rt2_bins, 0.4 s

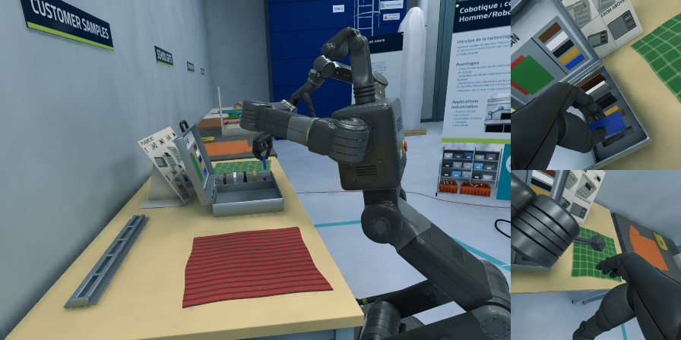R 361 -272 1093, 0 0 -100, 100 0 0, 96, tips 15 -12 123, 21 106 124, 4 106 125, -13 107 122, -28 104 102. L 486 -131 931, 4 -7 -100, -85 -52 0, 7, tips 15 -34 124, 24 -56 125, 7 -57 125, -10 -42 56, -22 -41 51. Base. Camera -142 1075 1245, 47 -84 -26, -88 -47 -7

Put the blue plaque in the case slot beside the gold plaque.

0 128 128 128 128 128 128 0 128 128 128 128 128 128 128 128 128 128 128 128 128 128 128 128 128 121 128 127 130 255 130 128 128 128 128 128 128 128 128 128 128 128 128 128 128 128 128 128
